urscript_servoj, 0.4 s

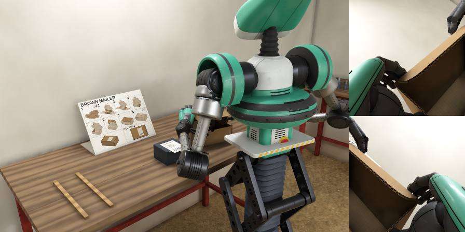R joints -12 43 -20 112 11 15 13, 453 -130 1002, 75 42 -51, 34 41 85, 61, tips 18 9 124, 21 86 125, 4 84 125, -12 85 122, -27 87 109. L joints -14 23 -15 113 -57 13 66, 457 82 1002, 76 -40 -52, -36 41 -84, 59, tips 18 -10 124, 21 -84 125, 4 -84 125, -13 -85 122, -27 -86 109. Torso joints 380. Base. Camera -858 767 1559, 86 -39 -34, -42 -91 -3
servoj([-0.2071, 0.7536, -0.3543, 1.9634, 0.1870, 0.2622, 0.2298]) # right
rq_move(94) # right
set_thumb([0.018, 0.009, 0.124]) # right
set_index([0.021, 0.086, 0.125]) # right
set_middle([0.004, 0.084, 0.125]) # right
set_ring([-0.012, 0.085, 0.122]) # right
set_little([-0.027, 0.087, 0.109]) # right
servoj([-0.2451, 0.4030, -0.2580, 1.9787, -0.9906, 0.2330, 1.1441]) # left
rq_move(98) # left
set_thumb([0.018, -0.010, 0.124]) # left
set_index([0.021, -0.084, 0.125]) # left
set_middle([0.004, -0.084, 0.125]) # left
set_ring([-0.013, -0.085, 0.122]) # left
set_little([-0.027, -0.086, 0.109]) # left
set_torso([0.380])
set_base([0.000, 0.000, 0.0000])

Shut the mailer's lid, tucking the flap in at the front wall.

servoj([-0.0131, 1.0864, -0.5628, 2.0417, 0.2998, 0.0827, 0.4714]) # right
rq_move(105) # right
set_thumb([0.016, 0.011, 0.124]) # right
set_index([0.021, 0.082, 0.125]) # right
servoj([0.1836, 1.0105, -0.7879, 2.0716, -0.7792, -0.1148, 1.5309]) # left
rq_move(100) # left
set_thumb([0.017, -0.011, 0.124]) # left
set_middle([0.004, -0.085, 0.125]) # left
set_ring([-0.013, -0.084, 0.122]) # left
set_base([0.000, 0.000, -0.0001])
